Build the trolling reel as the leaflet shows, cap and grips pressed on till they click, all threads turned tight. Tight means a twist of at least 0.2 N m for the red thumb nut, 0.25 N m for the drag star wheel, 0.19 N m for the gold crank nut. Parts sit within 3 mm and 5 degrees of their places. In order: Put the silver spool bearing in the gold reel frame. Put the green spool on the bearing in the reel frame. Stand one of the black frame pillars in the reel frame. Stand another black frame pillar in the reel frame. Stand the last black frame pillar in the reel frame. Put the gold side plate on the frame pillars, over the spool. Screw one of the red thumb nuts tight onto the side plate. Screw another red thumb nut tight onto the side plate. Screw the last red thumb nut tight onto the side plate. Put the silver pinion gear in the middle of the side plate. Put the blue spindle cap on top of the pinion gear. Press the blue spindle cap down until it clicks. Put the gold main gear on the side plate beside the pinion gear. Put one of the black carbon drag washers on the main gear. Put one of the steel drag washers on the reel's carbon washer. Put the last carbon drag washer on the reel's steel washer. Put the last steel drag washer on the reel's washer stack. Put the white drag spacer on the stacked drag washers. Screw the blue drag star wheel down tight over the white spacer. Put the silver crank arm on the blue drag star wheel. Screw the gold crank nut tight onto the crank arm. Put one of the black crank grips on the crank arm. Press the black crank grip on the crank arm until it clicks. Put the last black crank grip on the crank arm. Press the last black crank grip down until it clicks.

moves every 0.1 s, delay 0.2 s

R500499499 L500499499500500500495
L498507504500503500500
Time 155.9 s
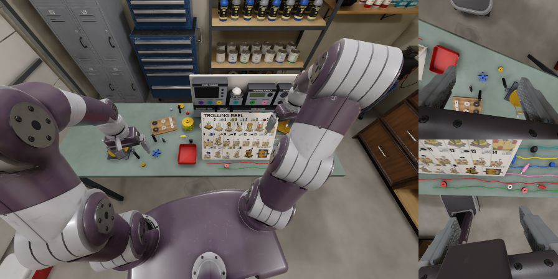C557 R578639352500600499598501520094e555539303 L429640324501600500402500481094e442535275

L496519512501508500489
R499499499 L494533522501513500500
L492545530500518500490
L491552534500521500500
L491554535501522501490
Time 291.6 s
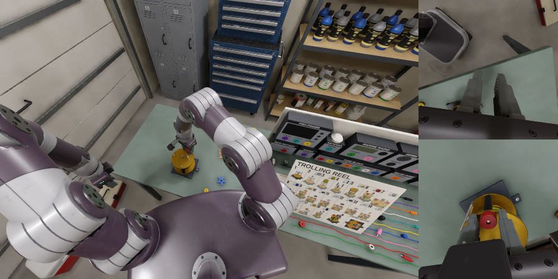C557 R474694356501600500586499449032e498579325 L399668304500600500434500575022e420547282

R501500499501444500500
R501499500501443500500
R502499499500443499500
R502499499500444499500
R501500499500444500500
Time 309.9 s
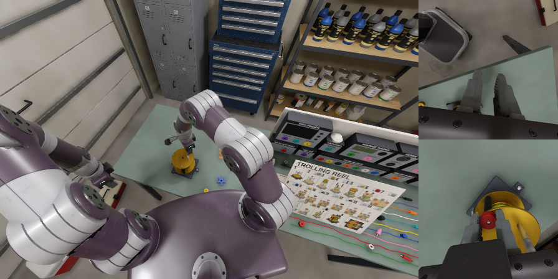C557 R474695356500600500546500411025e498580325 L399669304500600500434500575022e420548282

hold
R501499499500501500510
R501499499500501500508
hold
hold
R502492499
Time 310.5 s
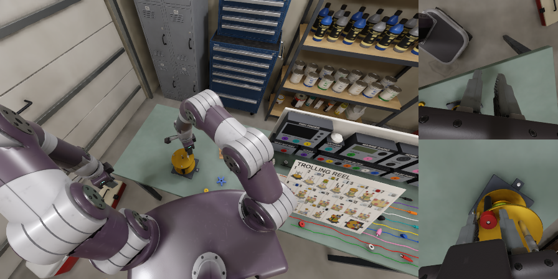C557 R474695356500600500541500409032e499580325 L399669304500600500434500575022e420548282

R502479499
R502463500
R502449500
R514455503500501500500
R534478510500503499500
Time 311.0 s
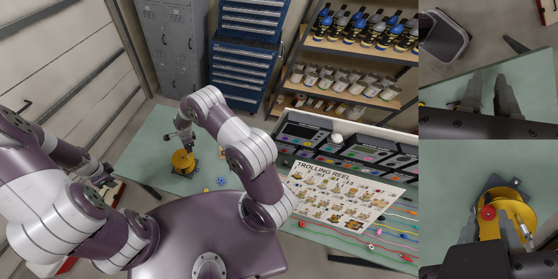C557 R474687356500600500541500409032e501574323 L399669304500600500434500575022e420548282

R549501516499505499500
R555515518499506500500
R556522519500506500503
R556524518501506499500
R556524517501506499500
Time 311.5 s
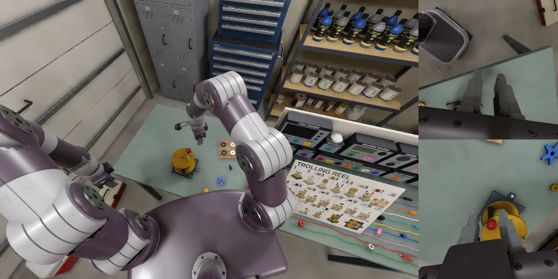C557 R492678362499600499535499406032e513566325 L399669304500600500434500575022e420548283

R556524517500506499500
R557524517500506499500
R557524518501506499500
R557524518501506499500
R556524518501506499500
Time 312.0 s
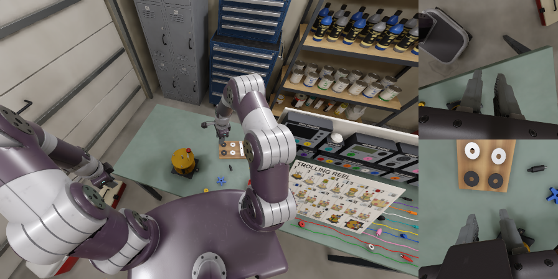C557 R521691371500600499524499403035e528575335 L399669304500600500434500575022e420548282

R556524518501506499503
R556524518501506499500
R556523517501506499500
R556522516501506497500
R555519514502504492500
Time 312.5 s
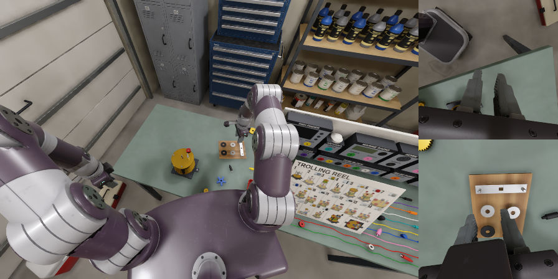C557 R550704381500600499513499401038e547589342 L399669304500600500434500575022e420548282

R553515510502502485500
R548510506502501481500
R542506504502501480500
R529503502502501484500
R513501501
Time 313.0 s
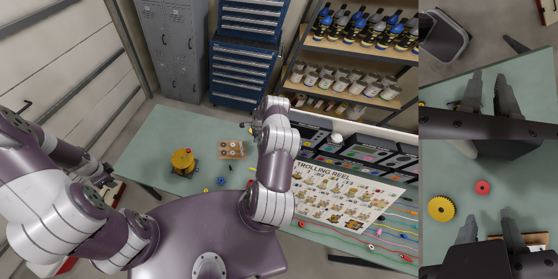C557 R578714387517599500506499400038e558602344 L399669303500600500434500575022e419548282

R503499500501499497500
hold
hold
R502510500
R505521502
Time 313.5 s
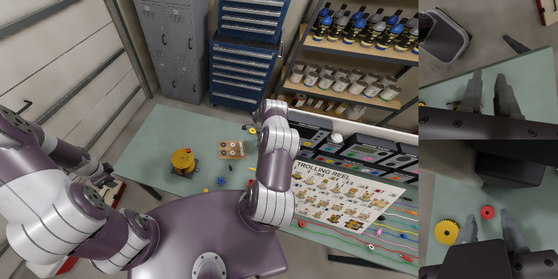C557 R586715387531595502506500400038e558605344 L399669304500600500434500575022e419548282

R506523502
R505517500
R503509499
R501502499
hold
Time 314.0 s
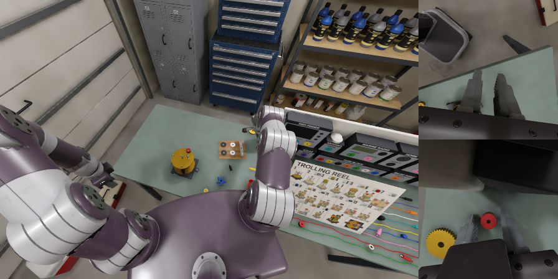C557 R588723388531595501506499400038e559615344 L399669303500600500434500575022e419548282

hold
hold
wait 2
R499499499
hold
hold
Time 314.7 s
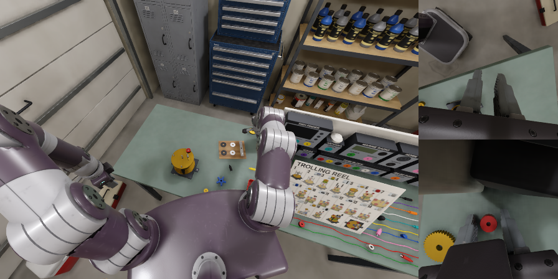C557 R588724388531595502506500400038e559615344 L399669304500600500434500575022e419548282

hold
R500499499501500500462
hold
hold
hold
R497492499
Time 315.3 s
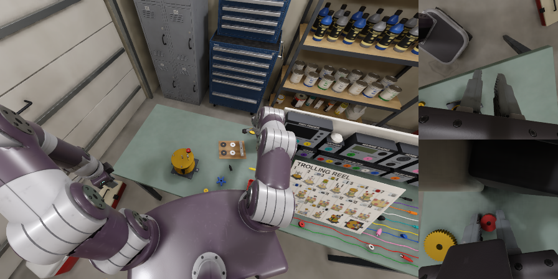C557 R588724388531595502506500400025e559615344 L399669304500600500434500575022e419548282

R493480499
R479475497499501506500
R459477495498500518500
R445479491498498522500
R442478486498495519500
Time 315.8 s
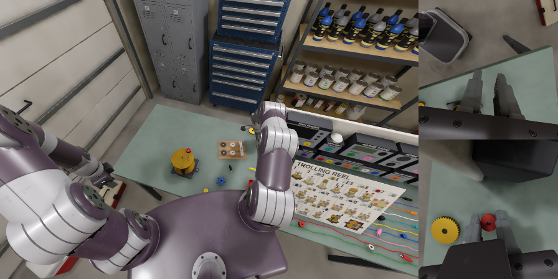C557 R581717388525597502506500400025e558608344 L399669304500600500434500575022e419548282

R445477480498491511500
R448476475499488504500
R449476472500486499500
R449475471500486497500
R450475471500486497500
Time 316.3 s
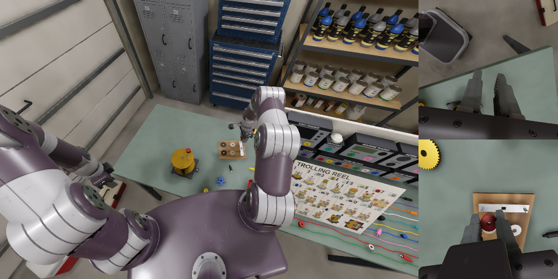C557 R552705379504600502520501402025e549590342 L399669303500600500434500575022e419548282

R450476471500486497500
R450477470500485497500
R451476471501485498500
R451476471501486498500
R450476471501486498500
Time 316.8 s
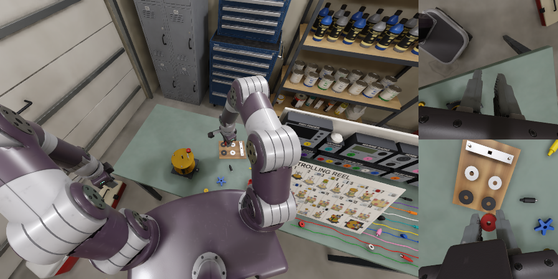C557 R526692365510599505546500411025e529574333 L399669304500600500434500575022e420548282

R450476471501486498500
R451476471502486497500
R451477471502486497500
R450477471502485498500
R449481471502485498500
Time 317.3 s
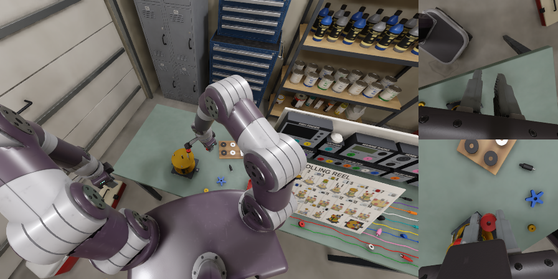C557 R499679351514598513567500426025e512563316 L399669304500600500434500575022e420548282

R449487471503485497500
R452502474504486497500
R460522478505488498500
R471534483504491499500
R483534489502495500500
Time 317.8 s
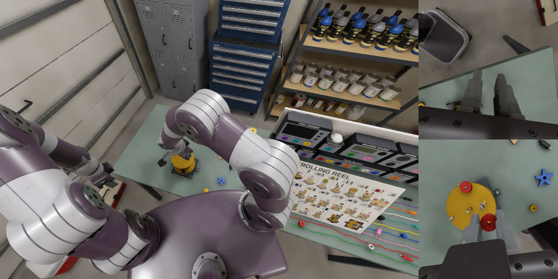C557 R473675338516596523584499446025e499561302 L399669304500600500434500575022e420548283

R492525494501497500500
R498512497
hold
hold
hold
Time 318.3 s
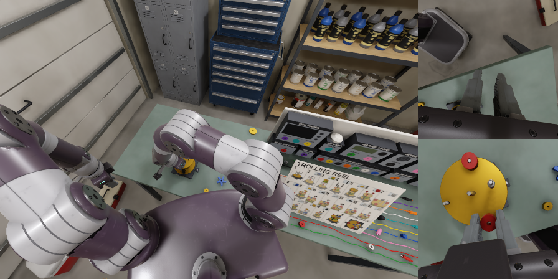C557 R466688334515595527588500452025e489573300 L399669304500600500434500575022e420548282

hold
R501499500
R502499500
hold
hold
hold
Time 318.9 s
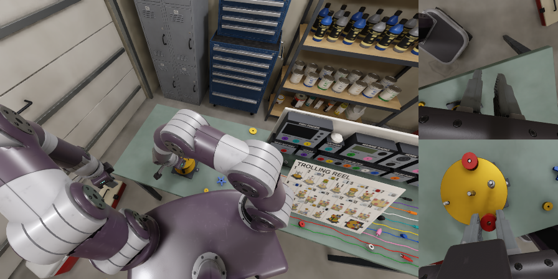C557 R466688334515595527588500452025e489573300 L399669304500600500434500575022e420548283

R502503500
R503508500
R503510500
R502509500
R501508499
R501507499e495505502
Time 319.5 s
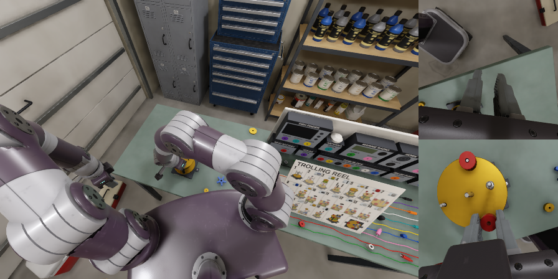C557 R467691334515595527588500452025e488575301 L399669304500600500434500575022e420548283

R502506499e496504502
Re498501501 Le499500500
hold
hold
R501500499500500500510
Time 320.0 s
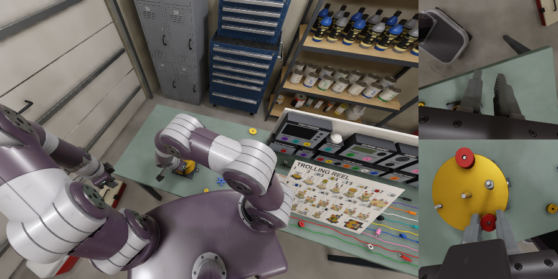C557 R467694334515595527588500452025e487578302 L399670304500600500434500575022e420548283

R501500499500500500507
hold
hold
R502499499499500501500
R501499499495500503500
